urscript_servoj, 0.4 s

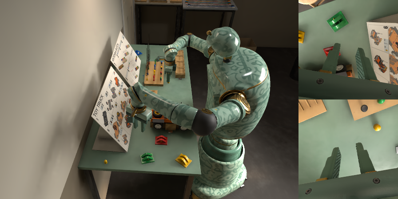R joints 80 65 -66 134 -137 122 33, 388 -261 92, 0 1 -100, -14 -99 -1, 30. L joints 141 48 -123 95 146 -103 131, 531 299 215, 0 0 -100, 87 -50 0, 31. Torso joints 230. Base. Camera 442 1003 1017, 5 -75 -66, -100 -6 0
servoj([1.3964, 1.1315, -1.1486, 2.3414, -2.3845, 2.1342, 0.5678]) # right
rq_move(185) # right
servoj([2.4595, 0.8355, -2.1498, 1.6517, 2.5533, -1.7995, 2.2853]) # left
rq_move(184) # left
set_torso([0.230])
set_base([0.000, 0.000, 0.0000])

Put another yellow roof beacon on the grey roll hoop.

servoj([1.2004, 1.3522, -1.1024, 2.2946, -2.3557, 1.9100, 0.7244]) # right
servoj([2.4589, 0.8346, -2.1501, 1.6502, 2.5531, -1.7998, 2.2847]) # left
set_base([0.000, 0.000, -0.0003])
